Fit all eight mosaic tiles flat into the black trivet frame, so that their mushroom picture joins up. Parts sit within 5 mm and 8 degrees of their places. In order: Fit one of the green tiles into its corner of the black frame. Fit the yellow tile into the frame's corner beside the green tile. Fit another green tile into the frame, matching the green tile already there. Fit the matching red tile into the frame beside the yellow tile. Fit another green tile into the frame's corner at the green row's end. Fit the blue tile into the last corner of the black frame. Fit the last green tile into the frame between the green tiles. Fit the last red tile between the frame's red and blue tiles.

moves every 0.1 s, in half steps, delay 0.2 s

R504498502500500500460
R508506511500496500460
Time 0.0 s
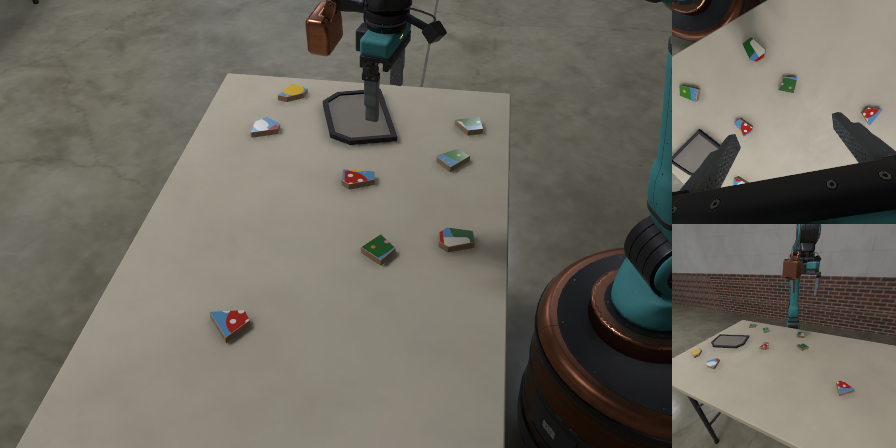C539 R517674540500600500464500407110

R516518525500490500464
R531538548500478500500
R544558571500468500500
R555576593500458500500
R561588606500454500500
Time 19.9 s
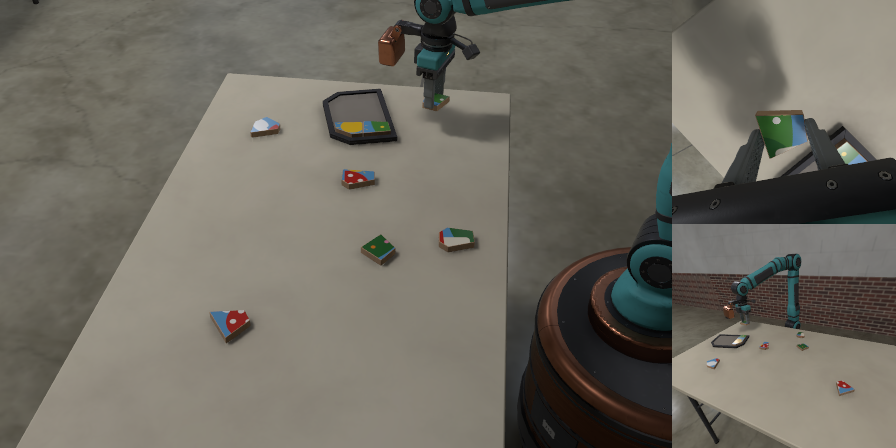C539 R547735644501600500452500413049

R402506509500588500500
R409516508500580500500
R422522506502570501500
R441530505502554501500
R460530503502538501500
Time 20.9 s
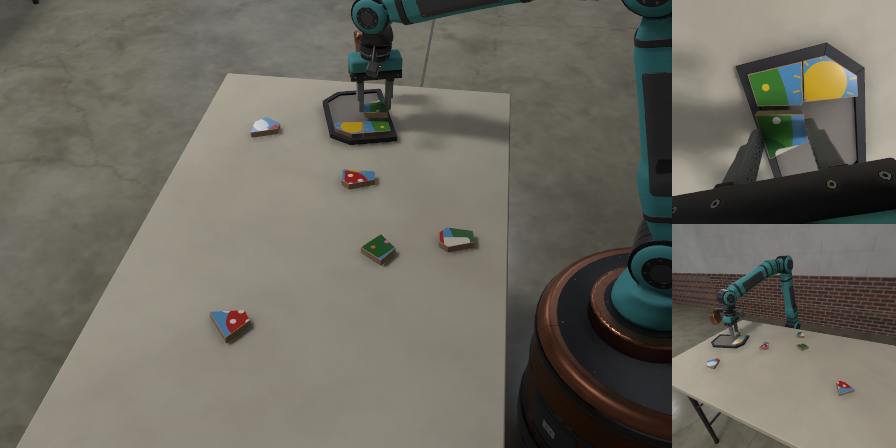C539 R517742647500600500401500486049

R501502498
R501506498500498500500
R501510498
R501510498
R501510498
R502510496
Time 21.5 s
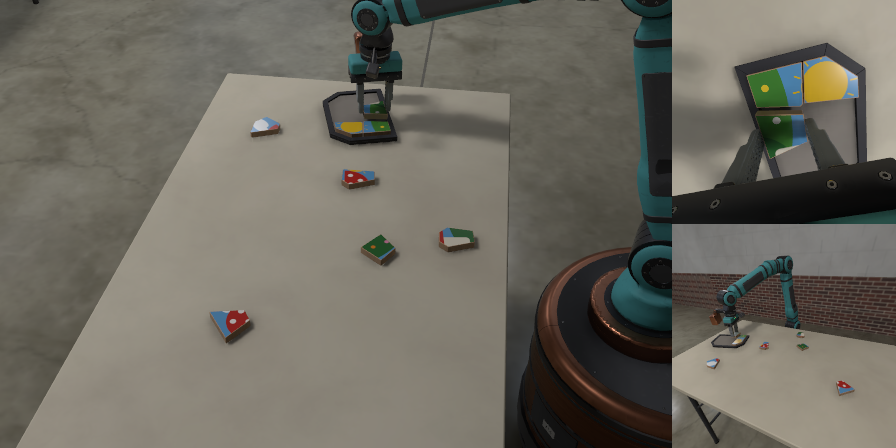C539 R517743647500600500401500486049

R502510496
R502510496
R504510497
R504508497
R505504498
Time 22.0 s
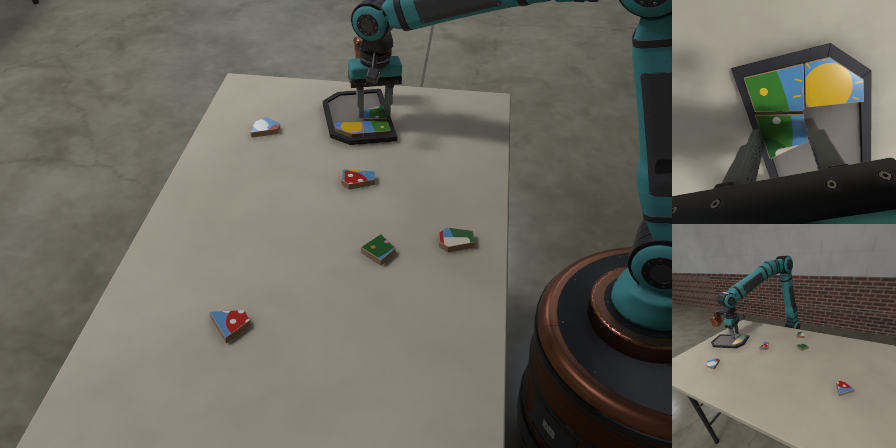C539 R517746647500600500401500486049

R503500499
hold
hold
R501498498500500500510
R501498498500500500509
hold
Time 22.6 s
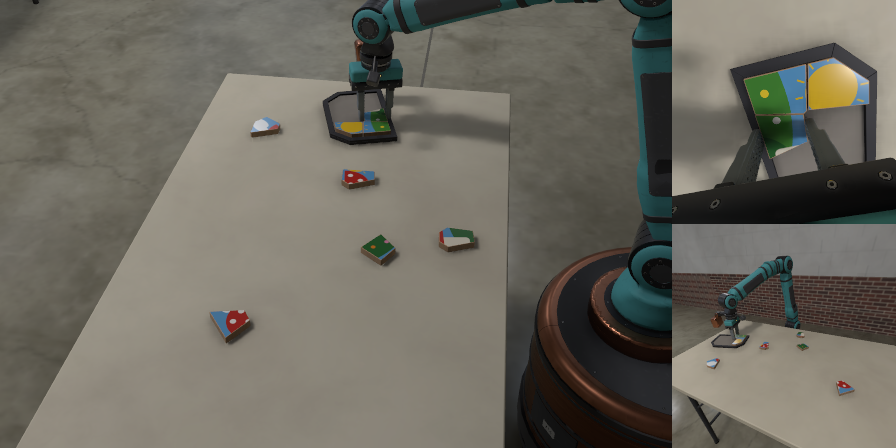C539 R517747647500600500401500486049

hold
R502492501
R502484501
R499468488500500500524
R496452469500502500500
R492444439500506500500
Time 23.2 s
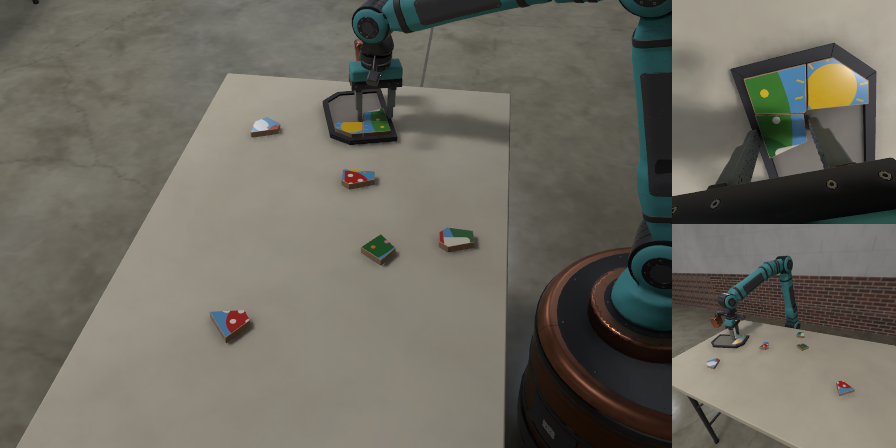C539 R517747647500600500401500486058

R487446407500510500500
R482458381500514500500
R477470361500514500500
R477486352500516500500
R477496349500516500500
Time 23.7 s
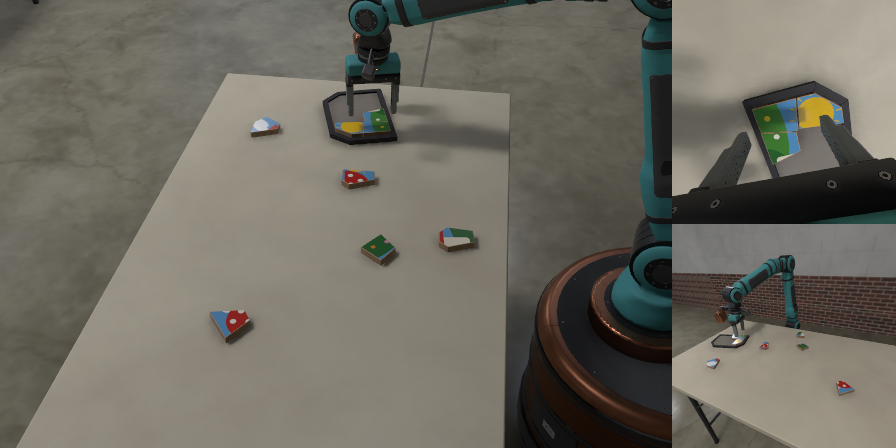C539 R515738636500600500401500489082

R479510357500516500500
R480520371500514500500
R484530394497510501500
R488534421497508501500
R492530451
